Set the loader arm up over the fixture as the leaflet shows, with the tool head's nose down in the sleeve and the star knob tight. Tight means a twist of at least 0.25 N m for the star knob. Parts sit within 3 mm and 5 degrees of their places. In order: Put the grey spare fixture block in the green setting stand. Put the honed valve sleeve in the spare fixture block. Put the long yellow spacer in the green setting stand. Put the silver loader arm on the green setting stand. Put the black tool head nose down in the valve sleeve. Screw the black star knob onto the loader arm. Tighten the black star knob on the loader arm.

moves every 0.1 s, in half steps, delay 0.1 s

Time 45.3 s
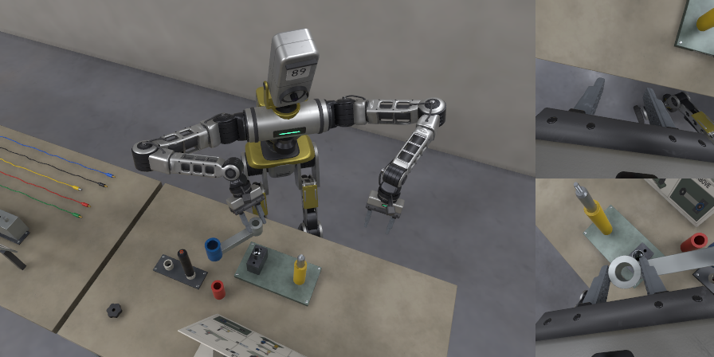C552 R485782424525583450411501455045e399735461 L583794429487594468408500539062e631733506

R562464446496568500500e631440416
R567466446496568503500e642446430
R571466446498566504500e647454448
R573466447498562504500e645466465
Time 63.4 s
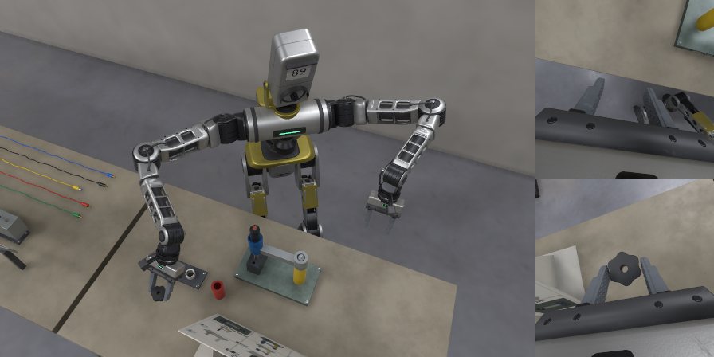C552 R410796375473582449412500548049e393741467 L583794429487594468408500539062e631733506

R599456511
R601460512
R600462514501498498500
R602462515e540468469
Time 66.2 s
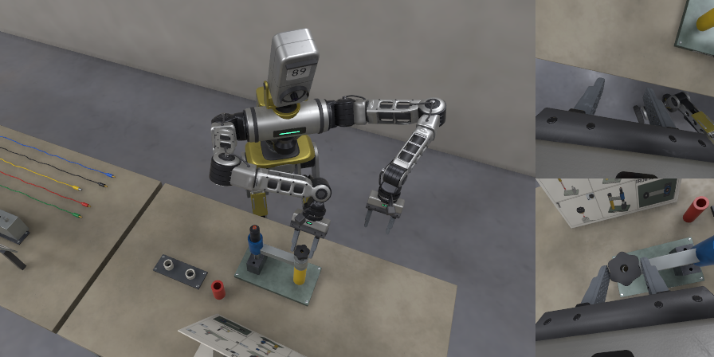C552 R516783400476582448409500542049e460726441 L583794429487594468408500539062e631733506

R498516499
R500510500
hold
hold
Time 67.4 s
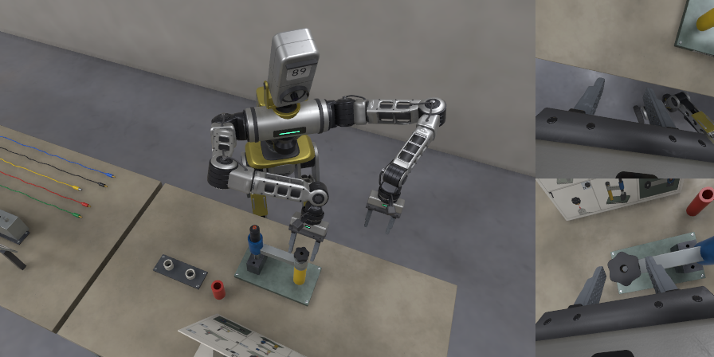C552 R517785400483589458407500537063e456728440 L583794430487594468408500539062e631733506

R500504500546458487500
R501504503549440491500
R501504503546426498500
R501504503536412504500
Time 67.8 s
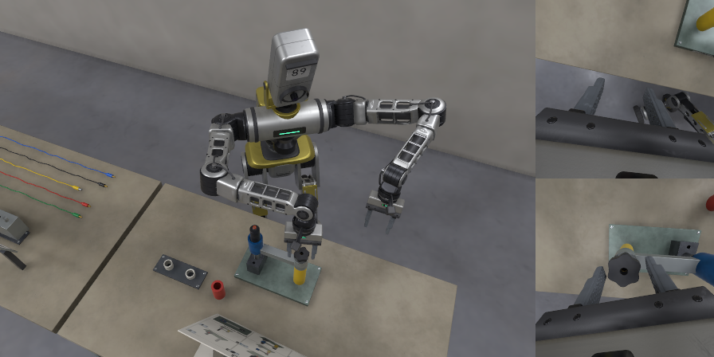C552 R517785400500599489400500496063e452735438 L583794429487594468408500539062e631733506

R503502504522402504500
R499500502510398503500
R499500502501396503500
R500500500499394502500
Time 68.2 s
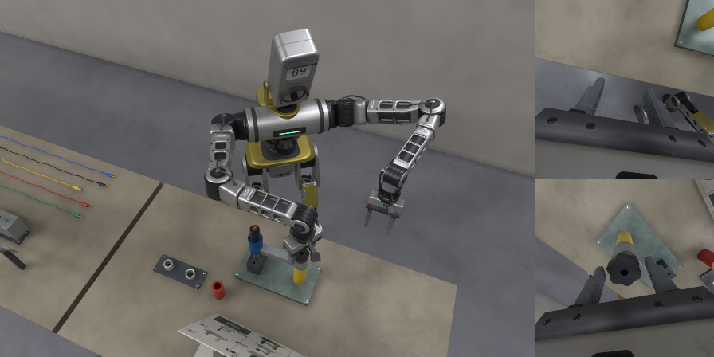C552 R517786401500600500430500429063e455738437 L583794429487594468408500539062e631733506

R500500500500394500500
R499500497500396500500
R500500500500396500500
R502500501500396500500
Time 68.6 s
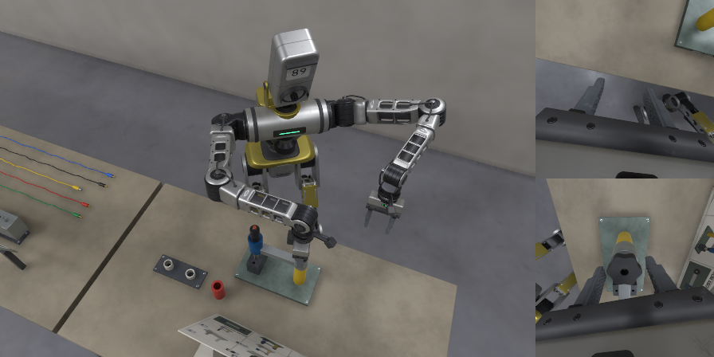C552 R517785401500600500502500400063e455739437 L583794429487594468408500539062e631733506

R500500500500394500500
R500500500498394499500
R500500500498396499500
R500500500499396502500
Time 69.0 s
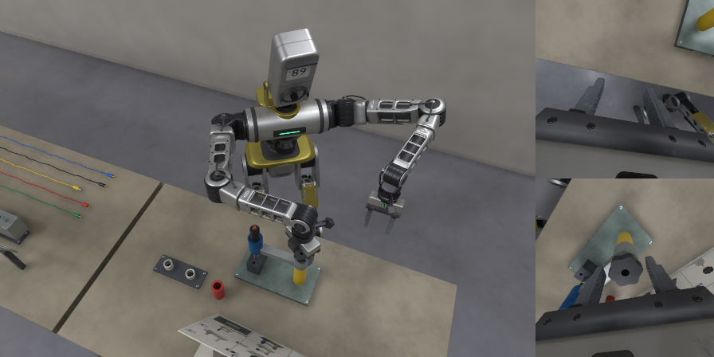C552 R517785401501600500573499431063e454740437 L583794429487594468408500539062e631733506

R500502500499396502500
R500502500500394500500
R498500499500394500500
R500498500499396502500
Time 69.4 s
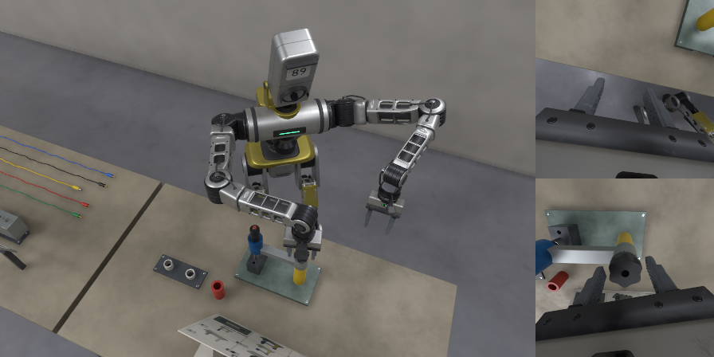C552 R517786401501600500600499504063e455741437 L583794429487594468408500539062e631733506

R500500500499408502500
R500500500500426500500
R500500500500452500500
R500500500500480500500
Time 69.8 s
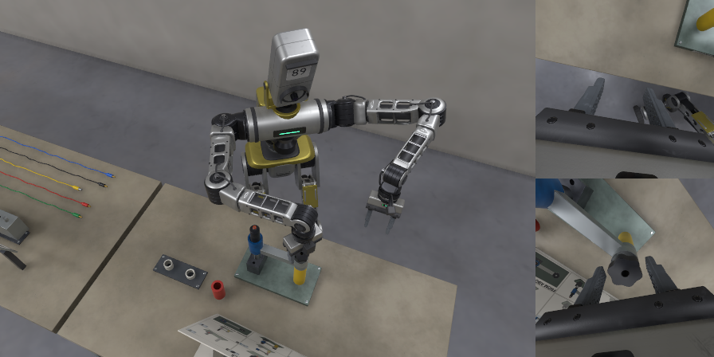C552 R517786401500600500583500556063e455742436 L583794429487594468408500539062e631733506

hold
R500500500500500500500
hold
R500500500500500500460
R501500498500500500460
R501500498500500500460
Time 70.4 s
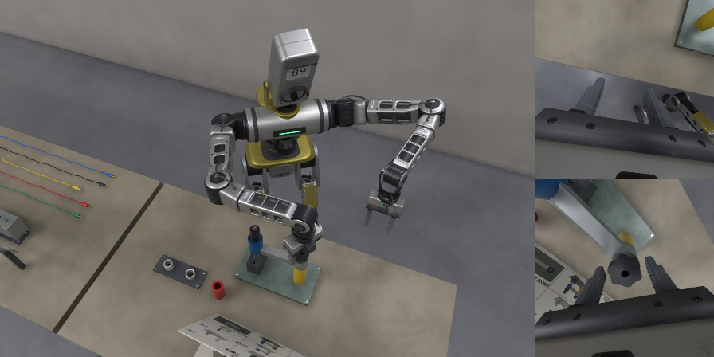C552 R517786401500600500581500558049e455742436 L583794430487594468408500539062e631733506

R501500498500500500490
R501500498500526500490
R501500498500570500490e502490501
R501500498500600500500
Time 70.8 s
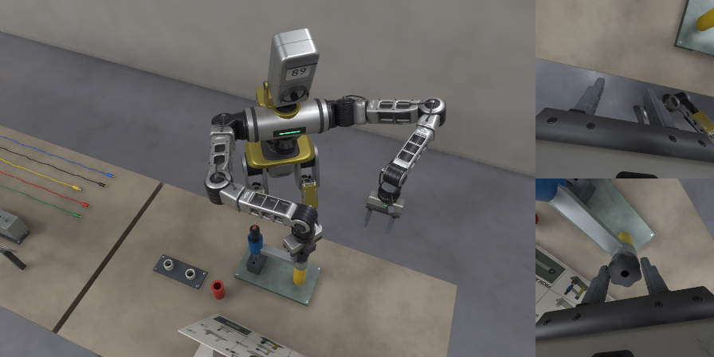C552 R517786401500600500589500546049e455741437 L583794430487594468408500539062e631733506

R501500498500608500500
R499500497500610500500
R499500497501612498500
R499500497501612498500
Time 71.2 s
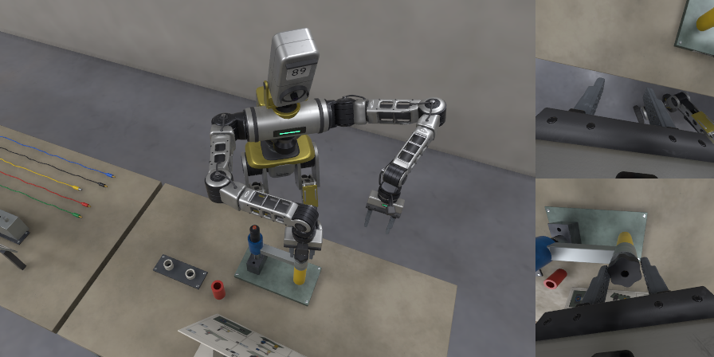C552 R517786401500600500595500468049e455740437 L583794430487594468408500539062e631733506

R499500497501612498500
R498500499501612498500
R498500499501610498500
R498500499500610500500
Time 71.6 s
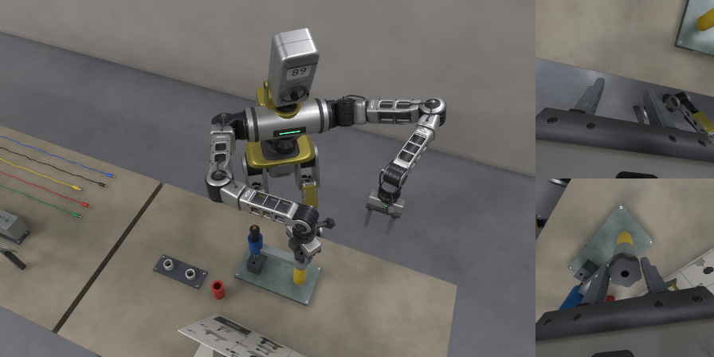C552 R517786401500600500540500408049e455739437 L583794429487594468408500539062e631733506

R498500499500612500500
R497500501498612499500
R497500501498610499500e495488502
R497500501500610500500
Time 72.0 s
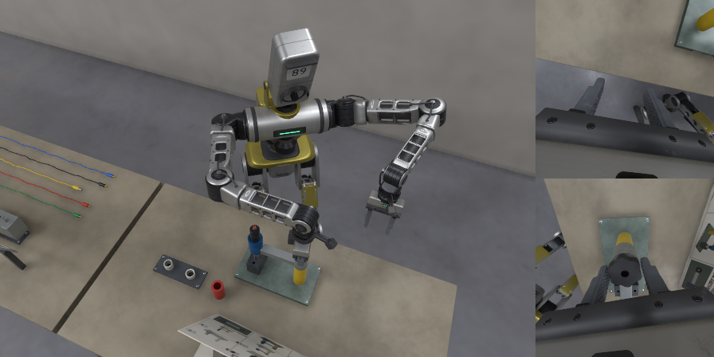C552 R517786401500600500460500409049e455738437 L583794429487594468408500539062e631732506

R497500501500610500500
R497500501500610500500
R499500502500610500500
R499500502500610500500
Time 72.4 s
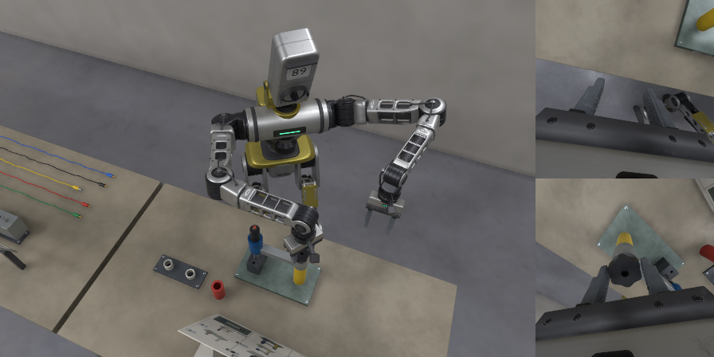C552 R517786400500600500405500468049e455737437 L583794429487594468408500539062e631732506

R499500502500610500500
R499500502500610500500
R499500502500610500500
R501502503500610500500
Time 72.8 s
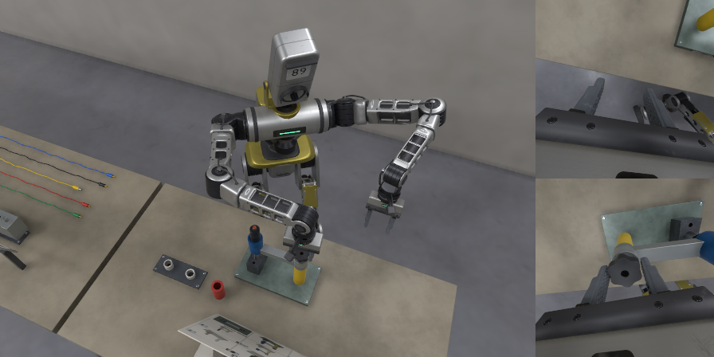C552 R517786400500600500412500548049e455735438 L583794429487594468408500539062e631732506

R501502503498608499500e498486504
R501502503498608499500
R502502501498610499500
R502502501498584499500
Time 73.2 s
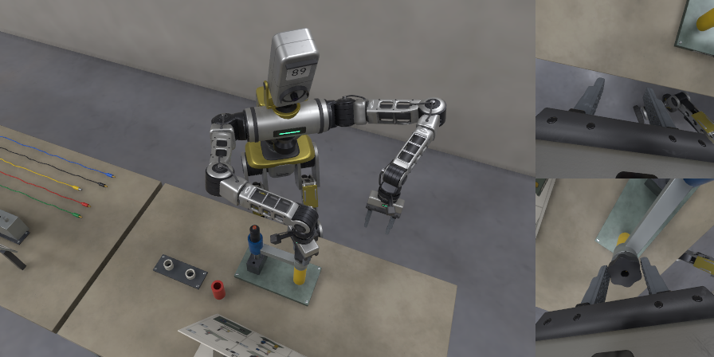C552 R517786401500600500476500597049e455733438 L583794429487594468408500539062e631733506

R502502501498540499500
hold
hold
R502502501500496500513
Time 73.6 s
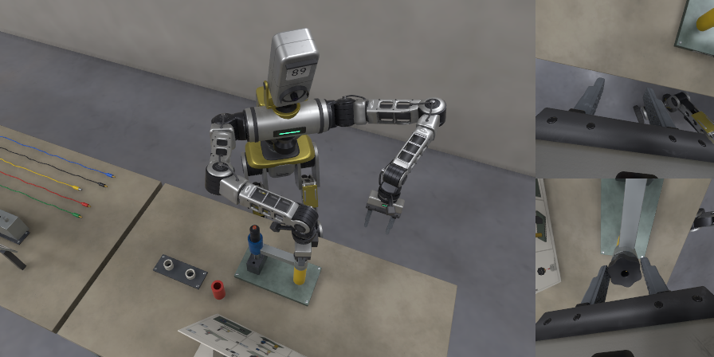C552 R517786401500600500504500600049e455732438 L583794429487594468408500539062e631733506

R502502501500486500500
R501500498498450499500
R499498497498412499500
R498500499500394500500
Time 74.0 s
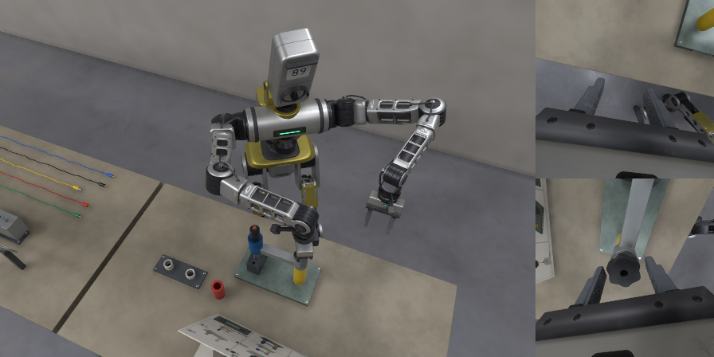C552 R517786401500600500478500598062e455733438 L583794430487594468408500539062e631733506

R500500500500392500500
R500500500500392500500
R500500500500392500500
R500500500498390499500
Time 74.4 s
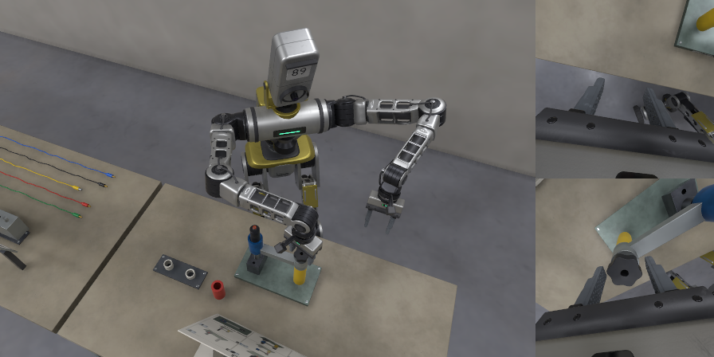C552 R517786401500600501414500550062e455736438 L583794429487594468408500539062e631733506

R500500500498390499500
R500500500499392502500
R501500498499392502500
R500500500500390500500
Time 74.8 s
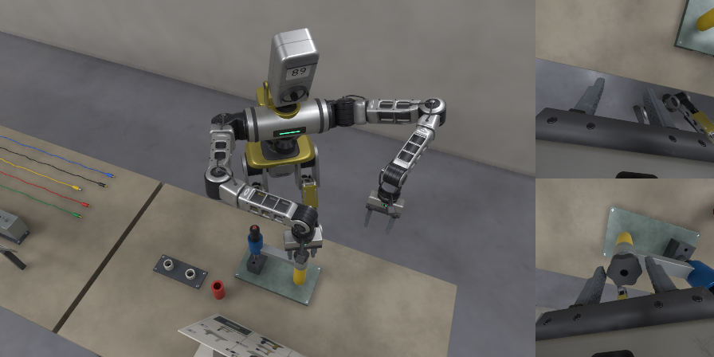C552 R517786401500600500404500471062e455737437 L583794429487594468408500539062e631733506

R500500500500390500500
R500500500500392500500
R500500500500392500500
R500500500500390500500
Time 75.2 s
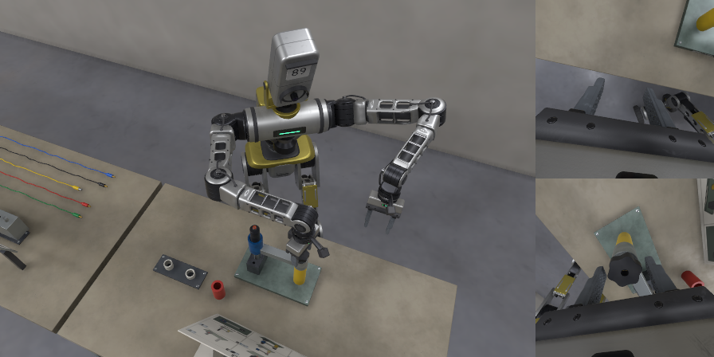C552 R517786401500600500466500406062e455739437 L583794429487594468408500539062e631733506

R500500500500390500500
R500500500499392502500
R500500500499392502500
R500500500500390500500
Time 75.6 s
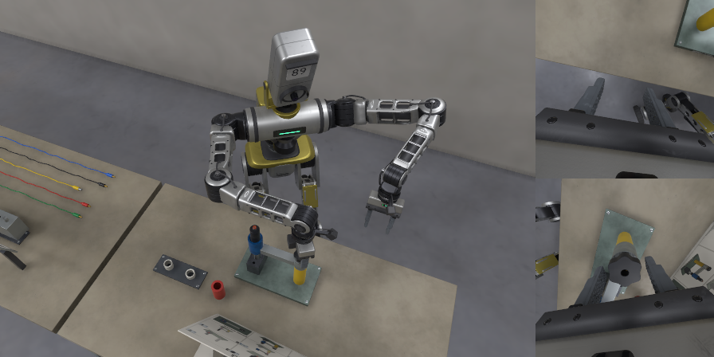C552 R517786401500600500546500411062e455740437 L583794429487594468408500539062e631733506

R500500500500390500500
R500500500500392500500
R500500500500392500500
R500500500500390500500
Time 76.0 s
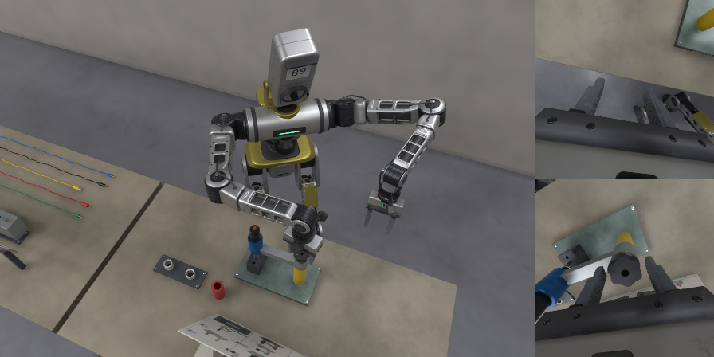C552 R517786401500600500593500464062e455741437 L583794429487594468408500539062e631733506

R500500500499394502500
R500500500499412502500
R500500500500434500460
R500500500500460500460
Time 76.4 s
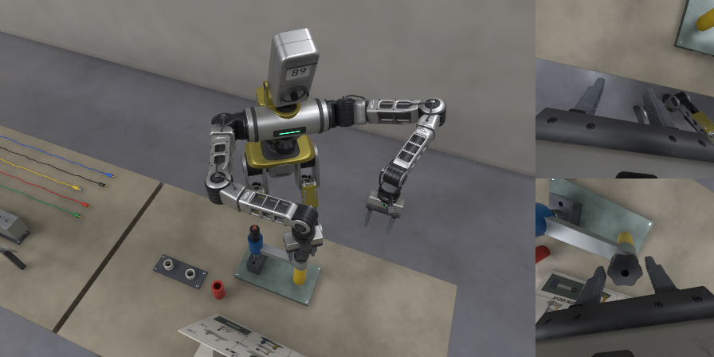C552 R517786401500600500594500534061e455742436 L583794429487594468408500539062e631733506

R500500500500490500460
R500500500500542500490
R500502500500586500490
R500502500500606500490e499490502
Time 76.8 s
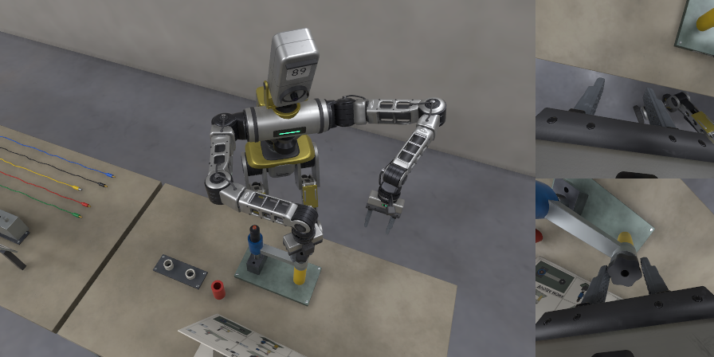C552 R517786401500600500597500524049e455741436 L583794430487594468408500539062e631733506

R500502500500610500500
R500502500501610498500
R500502500501610498500
R498502499501608498500
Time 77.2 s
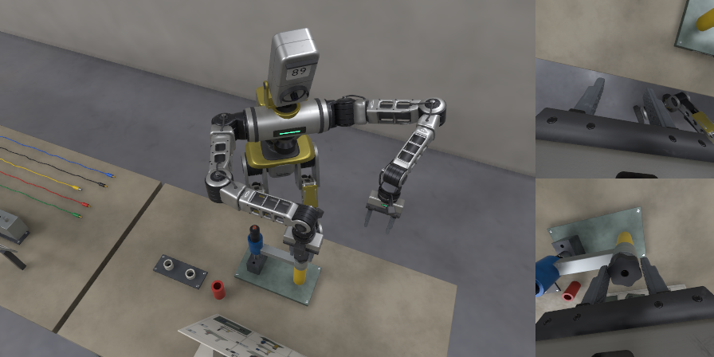C552 R517786401500600500577500437049e455740437 L583794430487594468408500539062e631733506

R498502499501608498500
R498502499501610498500
R500502500501610498500
R500502500500610500500
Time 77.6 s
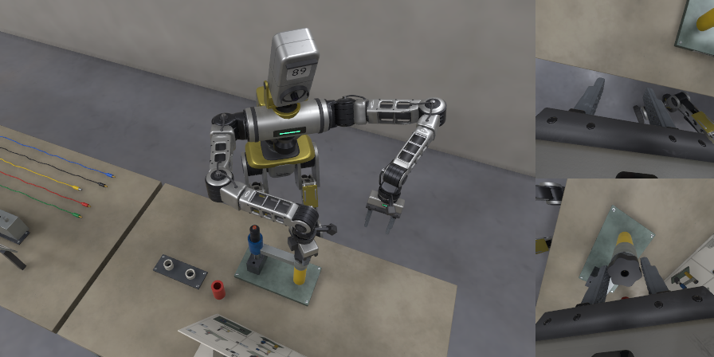C552 R517786401500600500517500401049e455739437 L583794430487594468408500539062e631733506

R498502499500610500500
R498502499498610499500
R497502501498610499500
R499502502500610500500e496486504
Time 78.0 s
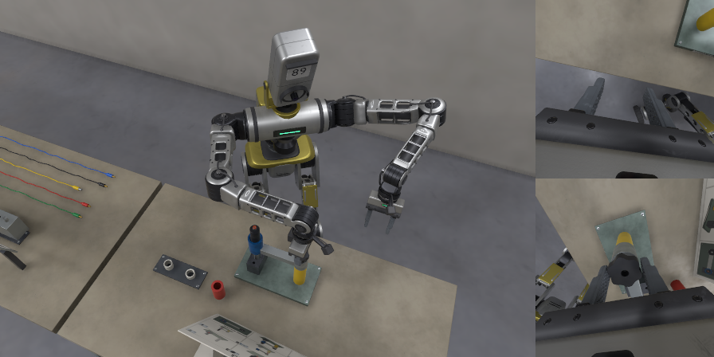C552 R517786401500600500431500428049e455738437 L583794429487594468408500539062e631733506

R499502502500608500500
R499502502500608500500
R499502502500610500500
R499502502500610500500
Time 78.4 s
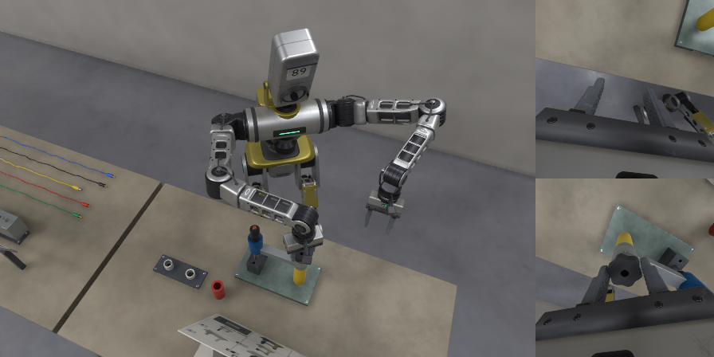C552 R517786401500600500400500502049e455736438 L583794429487594468408500539062e631733506

R499502502500608500500
R499502502500608500500
R500502500500610500500
R500502500500610500500
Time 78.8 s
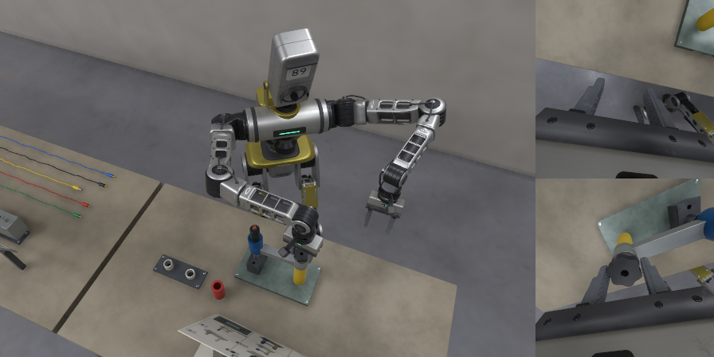C552 R517786401500600500426500568049e455734438 L583794429487594468408500539062e631733506

R500502500498610499500
R500502500498610499500
R500502500498602499500
R500502500498562499500
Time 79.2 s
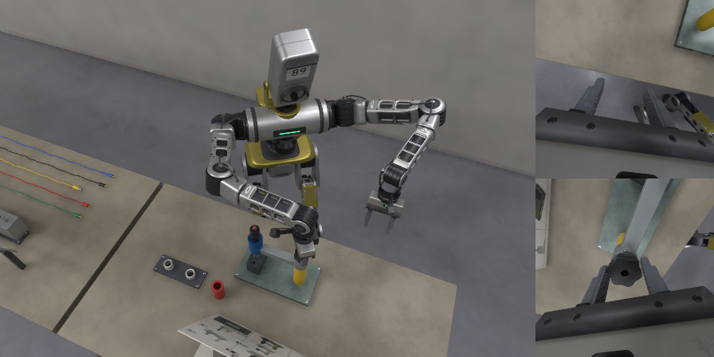C552 R517786401500600500500500600049e456733438 L583794430487594468408500539062e631733506

R500500500498522499500
hold
hold
R500500500498496499513
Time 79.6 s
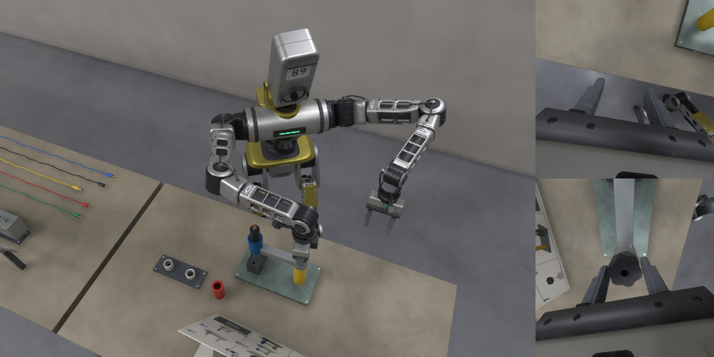C552 R517786401500600500518500598049e455732438 L583794429487594468408500539062e631733506

R500500500498486499500
R500500500498450499500
R500500500500412500500
R501500498500394500500
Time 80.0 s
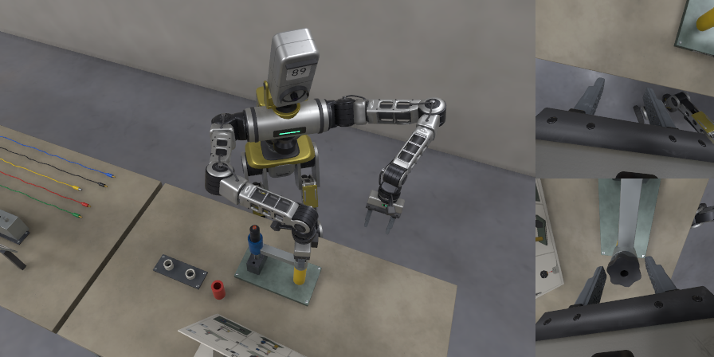C552 R517786401500600500492500600062e455734438 L583794430487594468408500539062e631733506

R501500498500392500500
R500500500500392500500
R500500500500390500500
R500500500498390499500
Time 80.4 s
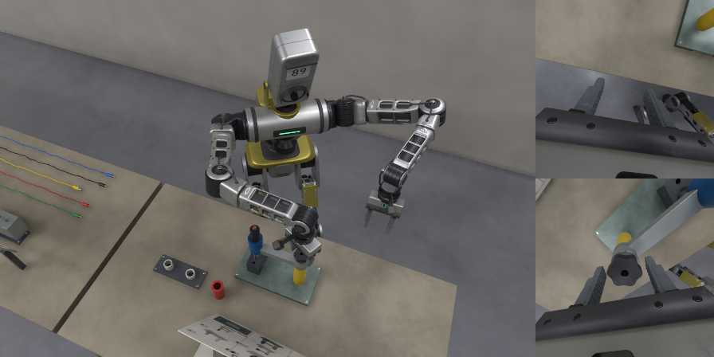C552 R517786401500600501422500562062e455736438 L583794429487594468408500539062e631733506

R500500500498392499500
R500500500499392502500
R500500500499390502500
R500500500500390500500
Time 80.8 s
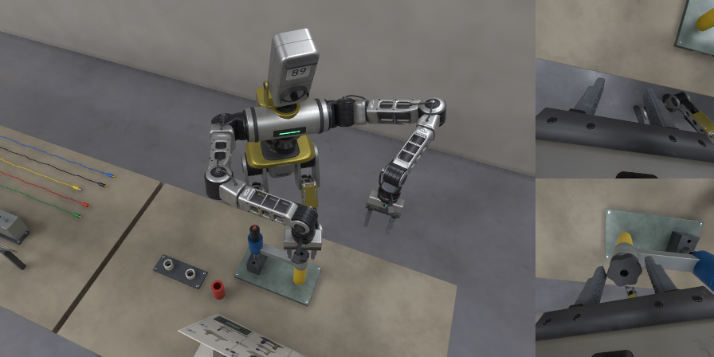C552 R517786401500600500401500484062e455737437 L583794429487594468408500539062e631733506

R500500500500392500500
R500500500500392500500
R500502500500390500500
R500502500500390500500
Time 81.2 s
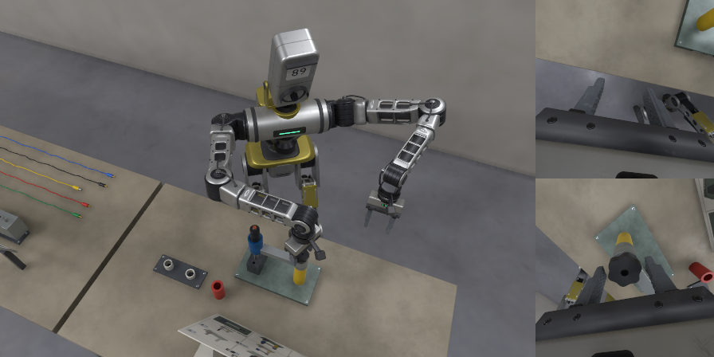C552 R517787401500600500454500411062e455739437 L583794430487594468408500539062e631733506

R500500500500390500500
R500498500500392500500
R500500500500392500500
R500500500500390500500
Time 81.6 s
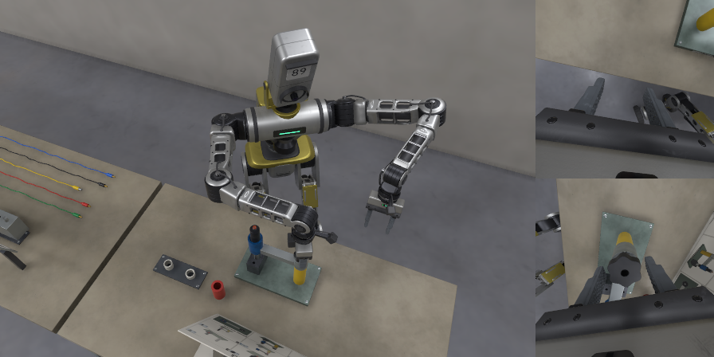C552 R517786401500600500523500403062e455740437 L583794429487594468408500539062e631733506

R500500500500390500500
R500500500500392500500
R500500500499392502500
R500500500497390501500
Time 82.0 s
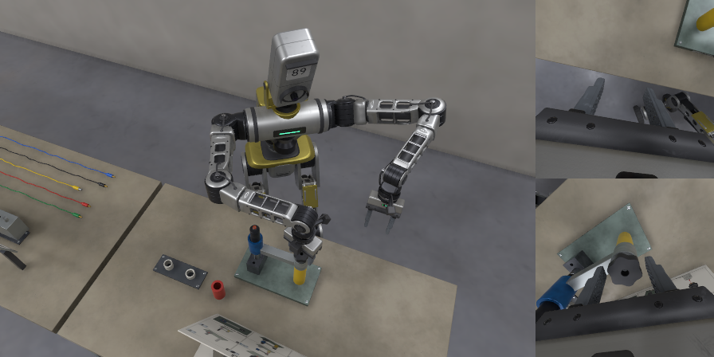C552 R517786401500600500587500451062e455741437 L583794429487594468408500539062e631733506

R500500500500394500500
R500500500500412500500
R500500500500434500460
R500500500500460500460
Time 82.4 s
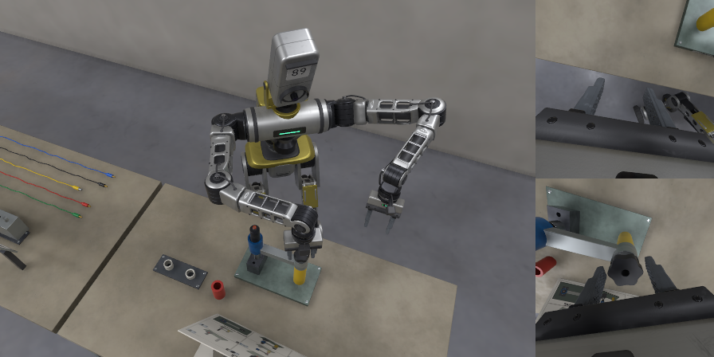C552 R517786401500600500598500521061e455742436 L583794429487594468408500539062e631733506

R500500500500490500460
R500500500500540500490
R500500500500586500490e502490501
R500500500500606500490
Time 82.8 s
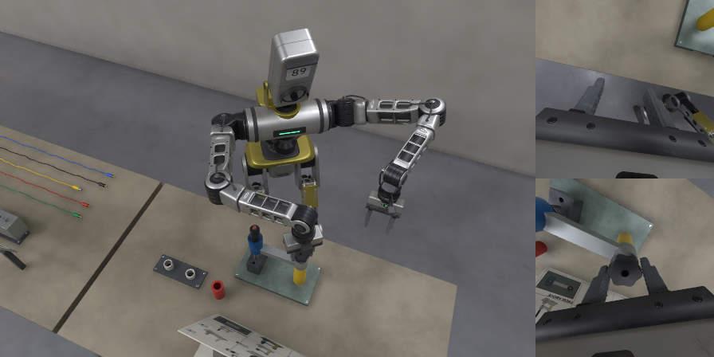C552 R517786401500600500599500511048e455741437 L583794429487594468408500539062e631733506

R498500499500608500500
R498500499501608498500
R498500499501608498500
R498500499501608498500
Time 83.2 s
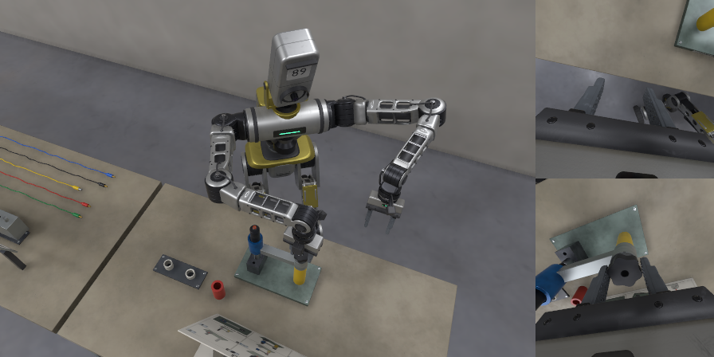C552 R517786401500600500576500435048e455740437 L583794430487594468408500539062e631733506

R498500499501608498500
R498500499501608498500
R498500499500608500500
R498500499500608500500
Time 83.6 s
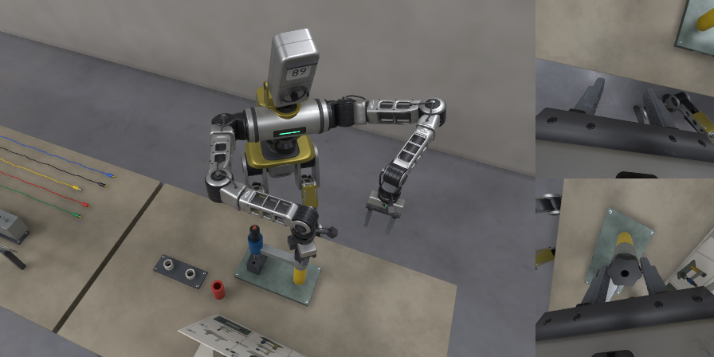C552 R517787401500600500505500400048e455739437 L583794429487594468408500539062e631733506

R498500499500608500500
R497500501500608500500
R497500501500608500500e496488503
R499500502500608500500
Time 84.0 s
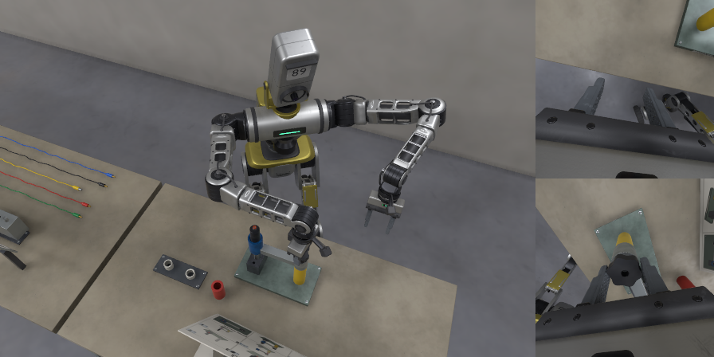C552 R517787401500600500431500428048e455738437 L583794429487594468408500539062e631733506

R499500502500608500500
R499500502500608500500
R499500502500606500500
R499500502500606500500
